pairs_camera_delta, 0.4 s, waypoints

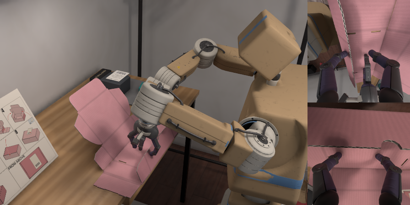R -30 156 1506, -23 81 54, -40 43 -81, 87, tips 0 -52 146, 0 51 147. L -40 174 1374, -12 70 70, -90 -38 22, 53, tips 0 33 146, 0 -36 147. Base. Camera 897, 3 -87 -49

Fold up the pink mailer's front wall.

R: position x=+1 y=+10 z=+7 rotation rx=+0.5 ry=+0.1 rz=-0.4 grip=-2 thumb thumb_x=+0 thumb_y=+1 thumb_z=+0 index index_x=+0 index_y=+0 index_z=+1 | L: position x=-29 y=-5 z=+10 rotation rx=+4.3 ry=-3.1 rz=+4.2 grip=-13 thumb thumb_x=+0 thumb_y=+0 thumb_z=+0 index index_x=+0 index_y=+13 index_z=-2 | base forward=+0 left=+0 turn_left=+0.0
